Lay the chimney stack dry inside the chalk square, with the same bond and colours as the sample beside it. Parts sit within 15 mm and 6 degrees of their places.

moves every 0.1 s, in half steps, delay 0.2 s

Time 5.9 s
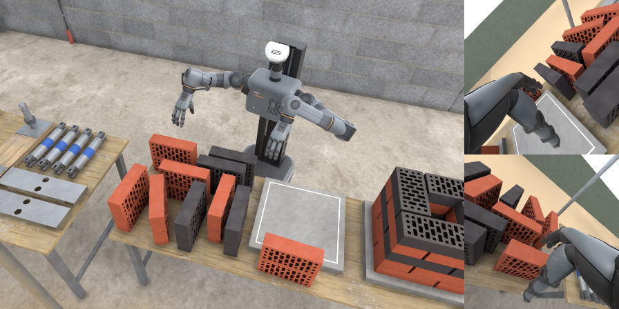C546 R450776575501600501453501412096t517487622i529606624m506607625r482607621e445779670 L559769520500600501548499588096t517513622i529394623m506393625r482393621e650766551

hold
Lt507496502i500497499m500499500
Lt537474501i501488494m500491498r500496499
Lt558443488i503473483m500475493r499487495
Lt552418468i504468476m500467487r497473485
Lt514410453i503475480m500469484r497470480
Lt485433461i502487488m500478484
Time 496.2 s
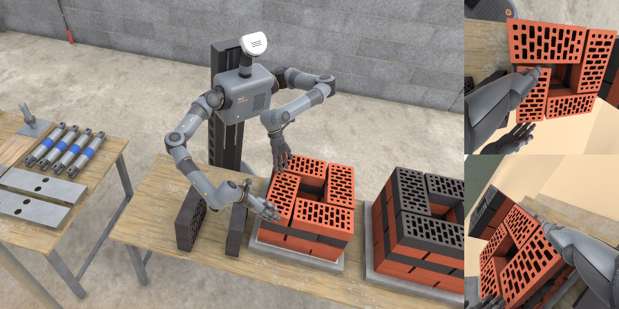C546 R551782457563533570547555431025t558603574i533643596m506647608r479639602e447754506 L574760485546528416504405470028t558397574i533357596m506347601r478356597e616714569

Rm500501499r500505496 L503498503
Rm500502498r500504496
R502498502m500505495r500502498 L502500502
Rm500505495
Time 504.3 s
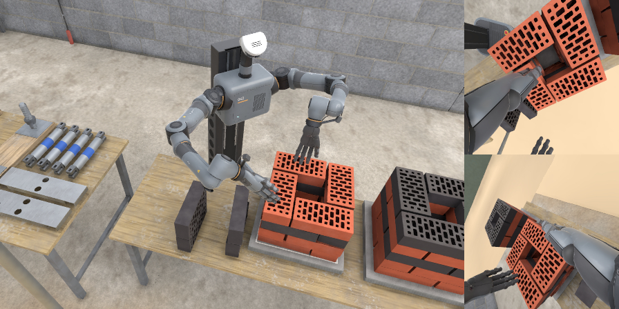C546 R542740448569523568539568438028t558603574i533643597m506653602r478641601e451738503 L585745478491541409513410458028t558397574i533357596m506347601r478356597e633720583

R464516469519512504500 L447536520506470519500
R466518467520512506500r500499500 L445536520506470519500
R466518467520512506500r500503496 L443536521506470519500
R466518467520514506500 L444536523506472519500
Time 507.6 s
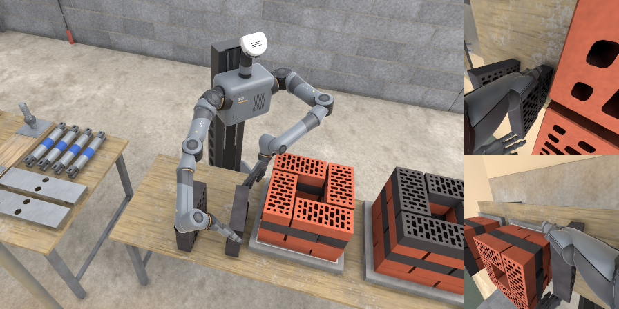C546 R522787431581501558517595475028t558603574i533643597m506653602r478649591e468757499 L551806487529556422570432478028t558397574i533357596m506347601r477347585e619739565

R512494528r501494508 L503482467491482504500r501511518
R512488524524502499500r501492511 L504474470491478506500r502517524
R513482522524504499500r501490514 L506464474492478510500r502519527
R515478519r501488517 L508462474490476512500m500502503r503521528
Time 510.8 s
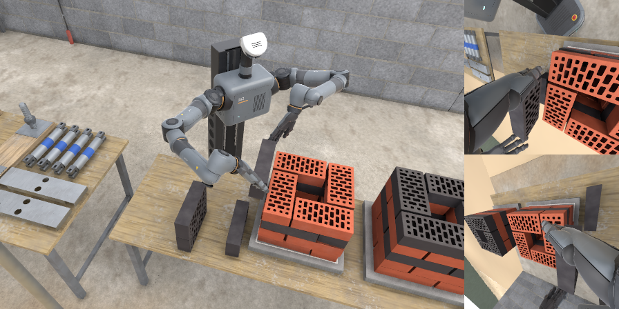C546 R548734458589497545511598484027t558603574i533643597m506651604r477654582e445734507 L579752515519559422567434467028t558397574i533357596m506347601r478357598e643722602

R560486587534516496500 L555486545492478508500r503526520
R547486573534514495500 L541488530492478508500
R536486562532510495500 L528488516492478508500r503525519
R523486546 L514486499
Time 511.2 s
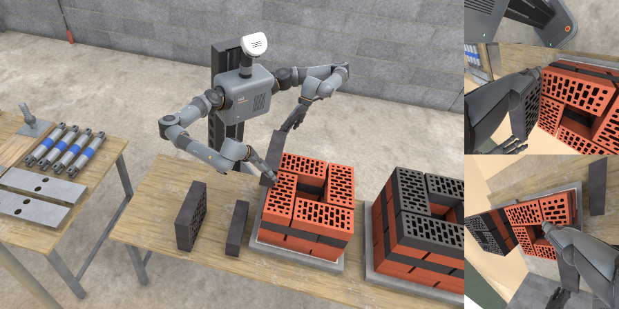C546 R558734470593496537509599488028t558603574i533643597m506653601r477652586e442733509 L591752528518560422566434464028t558397574i533357596m506347601r478357598e646723621

L503488487r503525519
hold
hold
R515482531 L501486485
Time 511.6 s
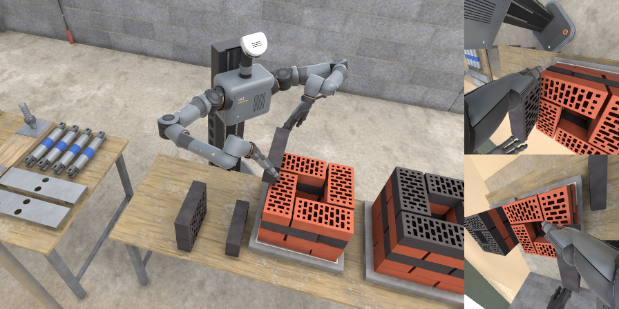C546 R559735472593496536509599489028t558603574i533643597m506653601r477652587e442733509 L592752530517561422566434463028t558397574i533357596m506347601r478357598e646723624

Lr503524519
Lr503524518
L498488484
Lr503523518
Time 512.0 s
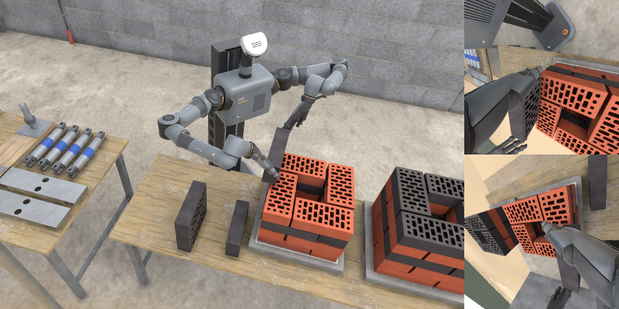C546 R559734472593496536508599489028t558603574i533643597m506653601r477652587e442733509 L593752530518561422566434463028t558397574i533357596m506347601r478357598e646723624

hold
hold
hold
R518492533 L498496484
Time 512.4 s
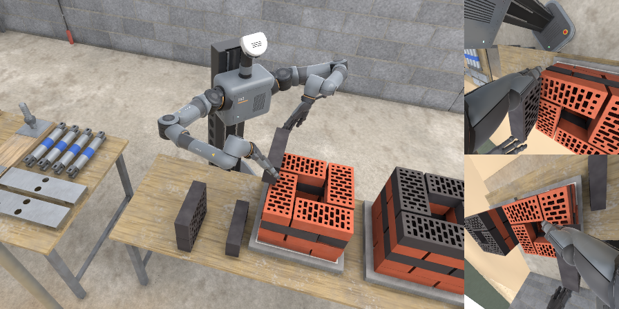C546 R559734472593496536509599489028t558603574i533643597m506653601r477652587e442733509 L593752530518561422566434463028t558397574i533357596m506347601r478357598e646723624

R522498534 L498504484r503522518
R520504534 L498510484
R516506533 L500510484490476508500
R511508532525504494500 L500506484
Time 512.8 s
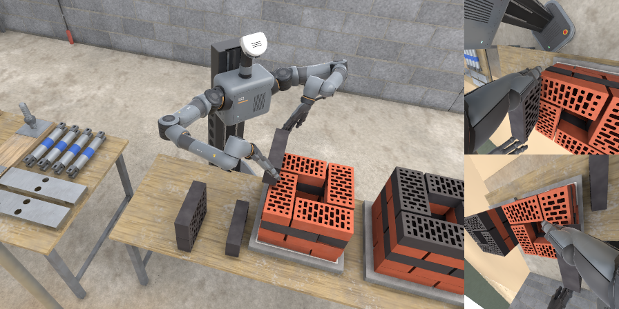C546 R561738472593496537509599489028t558603574i533643597m506653601r477652587e442734509 L592756530517561422565434463028t558397574i533357596m506347601r478355596e647724625

R509504529 L500500482491476506500r503524519
R509502529 L500500484
R510502528 L500500484489476507500
R512498528r504469528 L502498483489478507500r503524519
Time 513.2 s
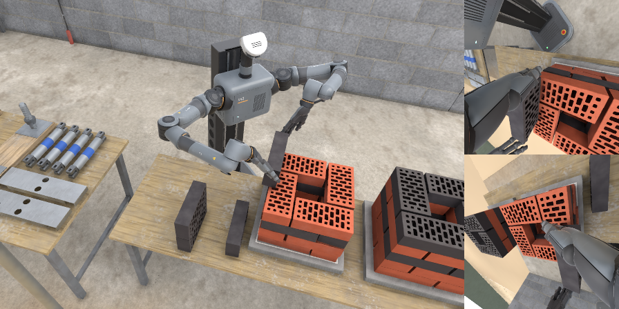C546 R560742472593496537509599489028t558603574i533643597m506653601r477650589e441735509 L592759530518560422564433463028t558397574i533357596m506347601r478355596e647725625

R519498529r504469527 L508496482
R528496524525504494500 L518494480491476506500
R538494522 L528492477r503526521
R548492522r503470525 L537492475
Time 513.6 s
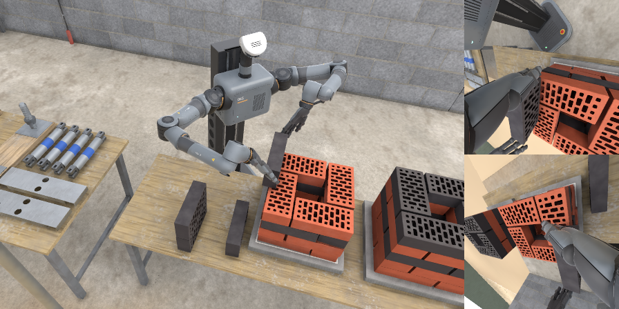C546 R560743472593497536508599489028t558603574i533643597m506653601r478647593e442735508 L593759530518560422564432463028t558397574i533357596m506347601r478354595e647725625

R556492520r503470524 L545494472
R562494519r503469524 L551496470r503527522
R566496518 L552500468491476504500
R567500518 L556504467491476504500r503528523
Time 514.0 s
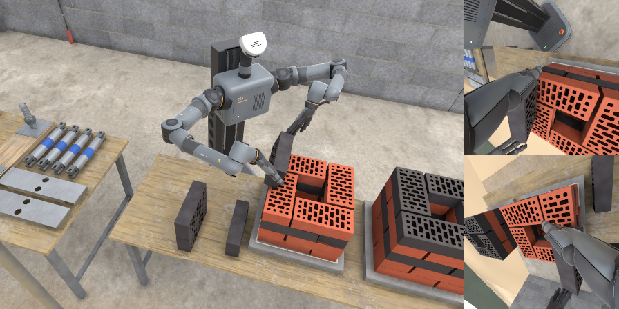C546 R568742469593498536507599489028t558603574i533643597m506653601r478644597e448736505 L602759528517561422565434463028t558397574i533357596m506347601r478354594e647726628

R569504517 L556508467
R569510517526504490500 L556512465488474503500r503529523
R566512520r503472521e540518485 L552516466r503529524
R560516519526504490500 L544520466490474502500
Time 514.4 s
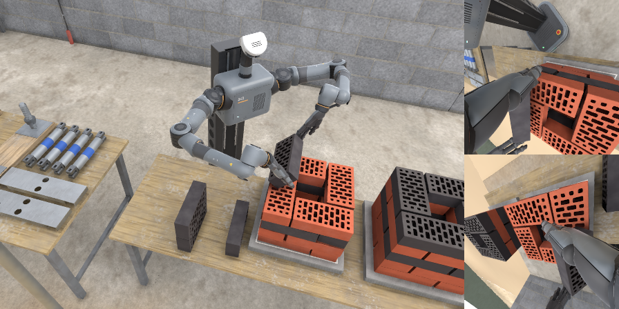C546 R578744467593498536507599488028t558603574i533643597m506653601r478644598e458738500 L612762525516561422566435462028t558397574i533357596m506347601r478354594e647727631

R552520521 L536522467
R542518523r503472521 L526520472
R531512528 L517512474489474505500
R522500532r503473520 L505502476
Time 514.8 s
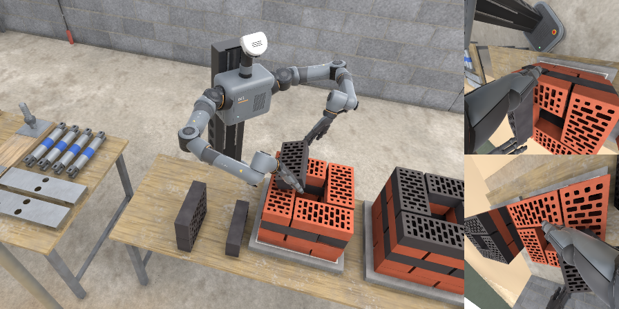C546 R587751464593496536508599488028t558603574i533643597m506653601r478643598e465741498 L621768523516561423566435462028t558397574i533357596m506347601r478354595e647730631

Lr503529523
Lr503529523
Rr503474520 Lr503529523
L496490480r503530522
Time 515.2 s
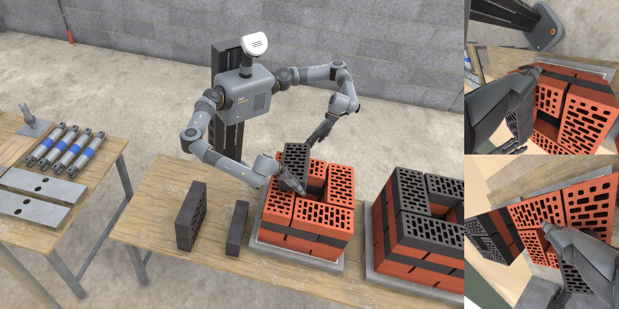C546 R588751464593496536509599488028t558603574i533643597m506653601r478644598e466741498 L622769522515561422566435462028t558397574i533357596m506347601r478355596e648730631

L494490481r503529522
R506494538 L488492482
R497496542r503474520 L480494484488474503500
R487498542 L468498487488476503500
R479502544530504495500 L460502486
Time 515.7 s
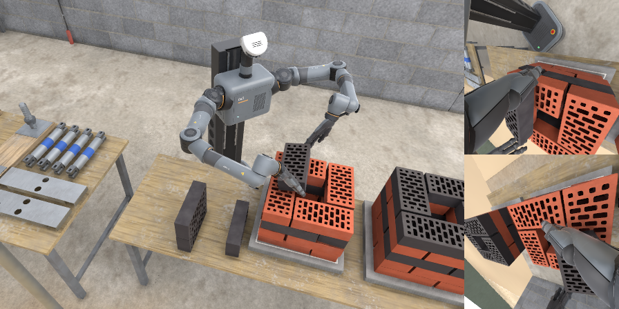C546 R587752464593496535509599487028t558603574i533643597m506653601r478643598e464741498 L621770523515561422566435462028t558397574i533357596m506347601r478357599e648730631

R477506542530504495500 L460506486490476502500r503524517
R478508540527502494500r503475519 L460508486490478502500e500494490
R485508534525502494500 L467508489490480502500
R492506526523502495500 L476506493490480502500r502520514
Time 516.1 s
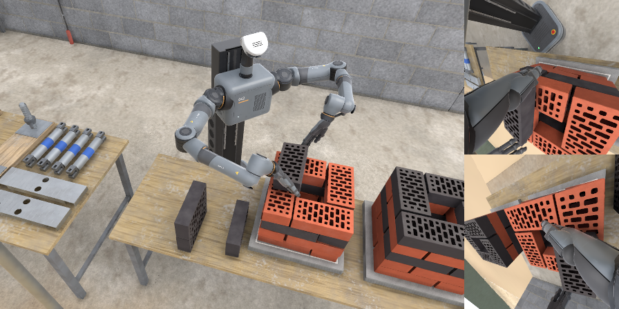C546 R581754465594497535508599486028t558603574i533643597m506653601r478644598e457742500 L616772524515561422564434461028t558397574i533357596m506347601r479363604e648730631

R497506515520502496500 L486510501492484502500r502518513
R497510503518502496500 L492514508496488501500
R494502491514502497500r503478515 L495506513498490498500r502512508
R494484483507502496500r502483511 L498492519497492497500r501506504
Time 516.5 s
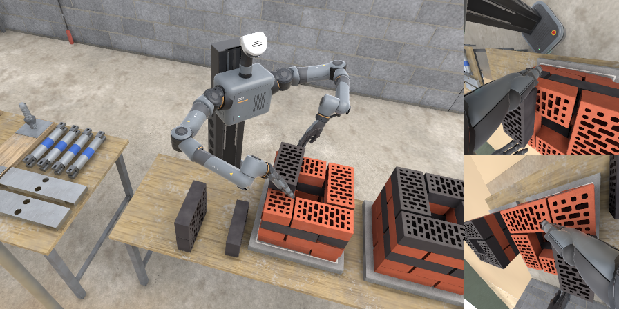C546 R576758464594497535508599486028t558603574i533643597m506653601r479635606e455743501 L611775526514561422564434460028t558397574i533357596m506347601r480372611e647730632

R497456484r501494504 L500464516498496498500r501502501
R494438491504502499500r499508495 L497440513500498498500r500493495
R486428491500502502500r498521485 L486426503r498485489
R477426491500500502500r498520484 L472426496500496502500r498484488
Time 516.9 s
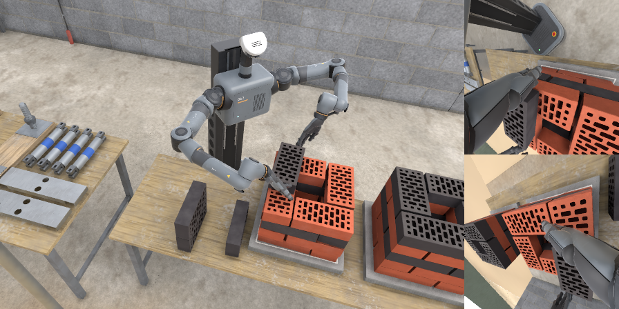C546 R575750461594496534509599487028t558603574i533643597m506653601r480623614e456741501 L611768529515561422563434461028t558397574i533357596m506347601r480376614e647727635

R462440488499496504500r498514487 L453442490499496504500r499488490
R449460485497494507500r499506493 L435462484499496504500r499493493
R436478479495492507500 L416480480499494504500r500496495
R425490476494490510500e480482511 L403494477499492504500r500497496
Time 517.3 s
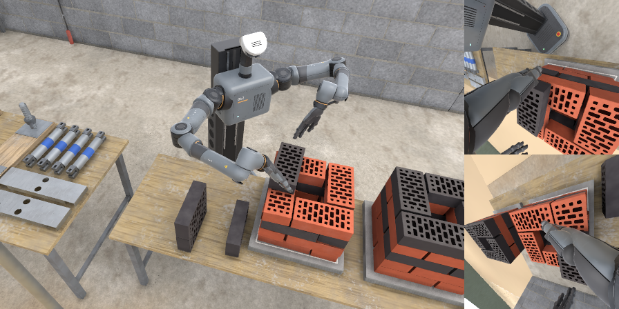C546 R568738459593500536506599486028t558603574i533643597m506653601r478643598e455736501 L602755528516561423566435462028t558397574i533357596m506347601r479359601e647725627

R418498473494490510500e478482511 L394500475499494504500r500498497e489488414
R418500473494490510500 L394500477499494506500e482484412
R421500477494490510500 L397500478499494506500e476486411
R423500478494490510500 L399502478499494506500e468484411
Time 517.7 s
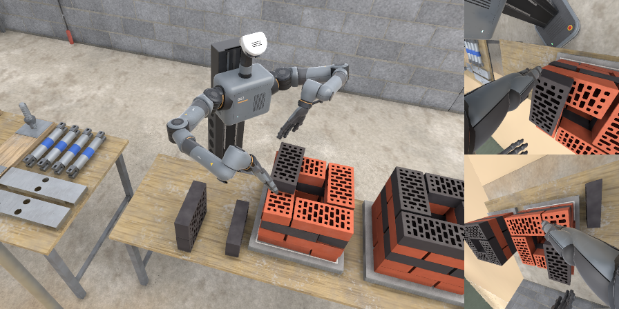C546 R550737453590508543500598482028t558603574i533643597m506653601r478644597e451732504 L579755522519561423570437466028t558397574i533357596m506347601r478356597e645723609

R423504478494488510500 L399506478499494506500
R423510478494488510500 L399512480499494506500
R428524479494490510500 L405524480499494506500
R432538480494492510500 L414538480499496504500
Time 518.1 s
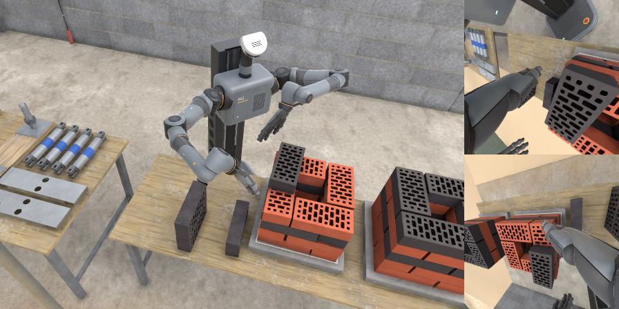C546 R535738449586515548495597478028t558603574i533643597m506653601r478644597e449731505 L560756518520562424574439470028t558397574i533357596m506347601r478356597e636719589

R439554483494492510500 L420552481497496505500
R444566486495492507500 L424566482497496505500
R444574486495492507500 L429574483499496506500
R444576486495492507500 L431576485
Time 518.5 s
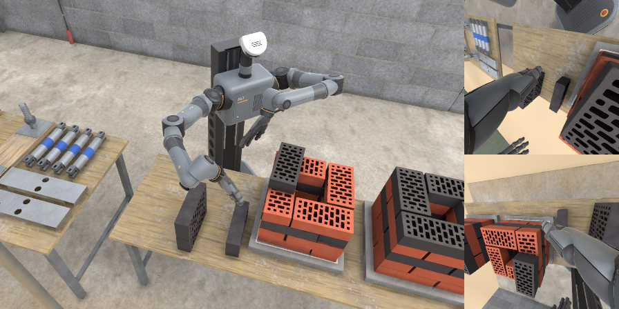C546 R519749445581523554490596473028t558603574i533643597m506653601r478644597e446733506 L539767513522562424577441474028t558397574i533357596m506347601r478356597e625719574

R446578486495492507500 L431578485499498504500
R447576485495492507500 L431578485499496504500
R452570488495492507500 L437572485499496504500e444526459
R457562489495494507500 L446564488499496504500e445522467
